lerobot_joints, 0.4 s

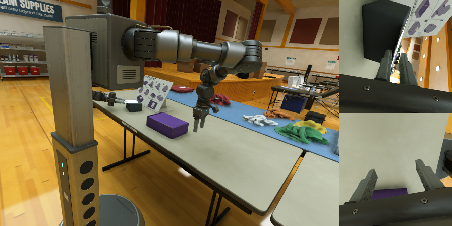R joints 93 53 -122 121 -63 -13 60, 398 -355 936, 0 0 -100, -100 -7 0, 72. L joints 22 64 -90 82 47 26 -21, 465 407 879, 78 -60 -17, 16 -7 99, 15. Torso joints 847. Base. Camera -419 -755 1319, 75 57 -33, 63 -77 11
{"right_j1.pos": 93.1, "right_j2.pos": 53.1, "right_j3.pos": -122.4, "right_j4.pos": 121.0, "right_j5.pos": -62.9, "right_j6.pos": -13.3, "right_j7.pos": 59.9, "right_grip.pos": 66, "left_j1.pos": 21.9, "left_j2.pos": 64.0, "left_j3.pos": -89.6, "left_j4.pos": 81.5, "left_j5.pos": 47.2, "left_j6.pos": 25.8, "left_j7.pos": -21.2, "left_grip.pos": 14, "t1.pos": 847.0, "forward.pos": 0.0, "left.pos": 0.0, "turn_left.pos": 0.0}

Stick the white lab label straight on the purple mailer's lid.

{"right_j1.pos": 93.1, "right_j2.pos": 53.0, "right_j3.pos": -122.3, "right_j4.pos": 121.0, "right_j5.pos": -62.9, "right_j6.pos": -13.2, "right_j7.pos": 60.0, "right_grip.pos": 66, "left_j1.pos": 21.9, "left_j2.pos": 63.9, "left_j3.pos": -89.6, "left_j4.pos": 81.3, "left_j5.pos": 47.2, "left_j6.pos": 25.9, "left_j7.pos": -21.0, "left_grip.pos": 0, "t1.pos": 846.9, "forward.pos": 0.0, "left.pos": 0.0, "turn_left.pos": 0.0}
